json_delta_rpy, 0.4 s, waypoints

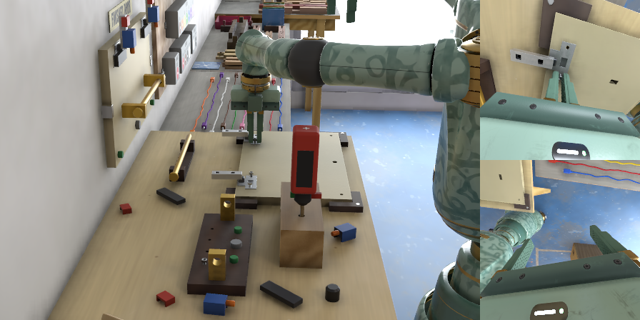R 438 -344 281, -1 1 -100, 57 -82 -1, 110. L 569 -48 35, 0 0 -100, -96 -27 0, 8. Base. Camera 127 1382 593, 29 -88 -38, -95 -32 0

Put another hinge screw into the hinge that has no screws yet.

{"right": {"position": {"x": 0.2, "y": 0.0, "z": -0.1}}, "left": {"position": {"x": 0.5, "y": -0.2, "z": 0.4}, "grip": 0.19}, "base": {"forward": 0.0, "left": 0.1, "turn_left": 0.0}}
